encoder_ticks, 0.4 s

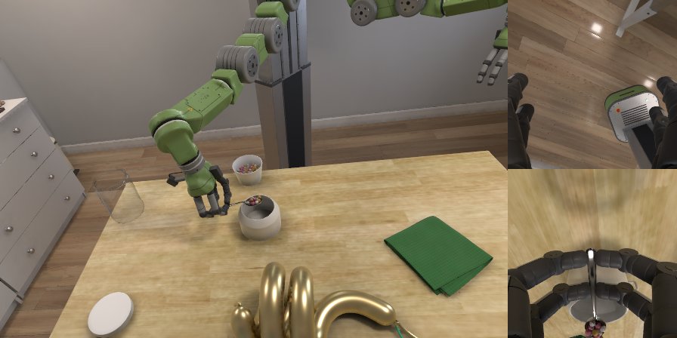R joints 70 59 12 22 152 120 -60, 337 -745 72, 19 16 -97, -63 77 0, 4, tips 18 -11 130, 18 9 131, -18 9 130, -18 -9 131. L joints 3 31 60 13 143 122 -156, 668 207 136, 11 -8 -99, -37 -93 4, 126, tips 18 74 147, 18 -74 147, -18 -74 147, -18 74 147. Torso joints 792. Camera 843 -1006 644, -61 47 -63, 69 72 -13
2850,2717,2188,2293,3781,3417,1370,4,18,-11,130,18,9,131,-18,9,130,-18,-9,131,2086,2402,2734,2199,3678,3437,275,126,18,74,147,18,-74,147,-18,-74,147,-18,74,147,792

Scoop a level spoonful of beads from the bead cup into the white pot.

2821,2433,2432,2506,3693,3438,1378,0,18,-8,129,18,4,128,-18,4,127,-18,-2,126,2087,2402,2735,2199,3678,3437,275,126,18,74,147,18,-74,147,-18,-74,147,-18,74,147,791
